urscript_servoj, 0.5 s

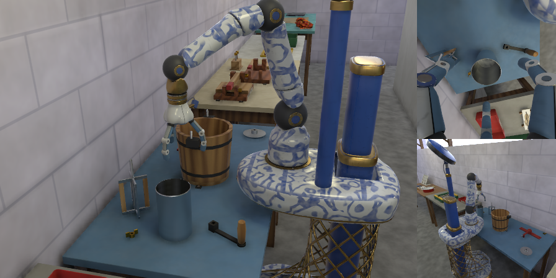R joints -23 10 13 110 -3 61 -95, 381 218 289, 0 -1 -100, -67 74 -1, 125, tips 0 -70 147, 61 35 147, -61 35 147. Torso joints 523. Base. Camera 2 1314 814, 23 -89 -40, -97 -24 -2
servoj([-0.3943, 0.1690, 0.2315, 1.9241, -0.0563, 1.0622, -1.6561])
rq_move(31)
set_thumb([0.000, -0.070, 0.147])
set_index([0.061, 0.035, 0.147])
set_middle([-0.061, 0.035, 0.147])
set_torso([0.523])
set_base([0.000, 0.000, 0.0000])

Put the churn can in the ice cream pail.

servoj([-0.4536, 0.3940, 0.2578, 1.8860, -0.1355, 0.8783, -1.6501])
rq_move(30)
set_thumb([0.000, -0.071, 0.147])
set_index([0.061, 0.036, 0.147])
set_middle([-0.061, 0.036, 0.147])
set_base([0.000, 0.000, -0.0002])
